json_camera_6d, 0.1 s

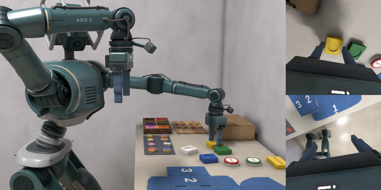R -58 -1 834, 1 99 16, -12 16 -98, 110. L 324 207 1316, 0 99 16, 25 15 -96, 59. Base. Camera 1246, -1 -99 -16
{"right": {"position": [-0.058, -0.001, 0.834], "rotation": [0.993, 0.013, -0.118, -0.119, 0.159, -0.980], "gripper": 0.110}, "left": {"position": [0.324, 0.207, 1.316], "rotation": [0.968, -0.042, 0.249, 0.252, 0.150, -0.956], "gripper": 0.059}, "base": [0.000, 0.000, 0.000]}

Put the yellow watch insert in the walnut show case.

{"right": {"position": [-0.058, -0.001, 0.833], "rotation": [0.993, 0.013, -0.118, -0.119, 0.159, -0.980], "gripper": 0.110}, "left": {"position": [0.324, 0.207, 1.316], "rotation": [0.968, -0.042, 0.249, 0.252, 0.150, -0.956], "gripper": 0.046}, "base": [0.000, 0.000, 0.000]}
